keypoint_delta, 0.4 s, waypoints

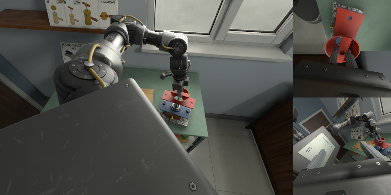R 321 221 -3, -79 7 61, 59 36 72, 110. L 191 581 452, 22 97 -9, 38 0 93, 24. Head 60 54. Camera 823, 0 81 59, 100 0 0

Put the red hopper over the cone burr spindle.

R499500499501500502502500501 L499544500496500488505500511
